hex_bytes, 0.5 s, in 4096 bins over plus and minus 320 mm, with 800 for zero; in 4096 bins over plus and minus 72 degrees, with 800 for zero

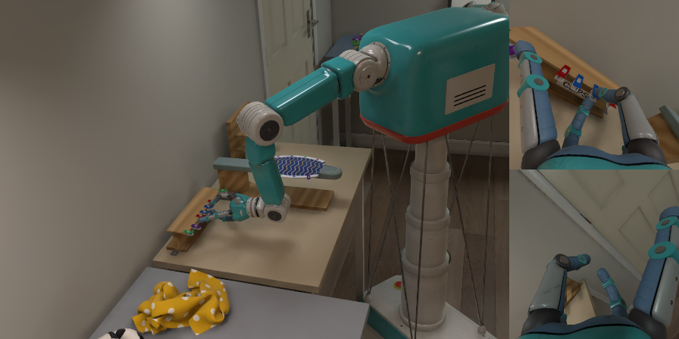R 356 742 2113, -76 9 64, 7 100 -6, 18, tips 0 -16 123, 96 0 108, 0 16 123, -92 0 112. L -218 895 1429, -93 15 35, -8 -98 20, 5, tips 0 11 122, 92 0 112, 0 -8 123, -93 0 111. Base. Camera 988, -5 48 88, 99 10 0

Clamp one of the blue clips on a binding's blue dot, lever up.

800800800800800800D9E8008008008008008008008008008008008007FC7F77A4800800800FFF8007B97BF7CF8008278008507AB835800823800800800
